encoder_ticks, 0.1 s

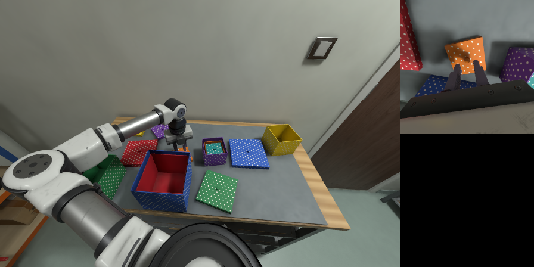R joints -73 98 92 113 83 86 -65, 676 133 70, -1 1 -100, 44 -90 -1, 28. Torso joints 611. Base. Camera 252 6 587, 72 6 -69, 8 -100 0
1216,3161,3094,3329,2997,3025,1308,28,611,0,0,2048

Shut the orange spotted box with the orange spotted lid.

1218,3153,3106,3329,3009,3017,1307,28,611,0,0,2048
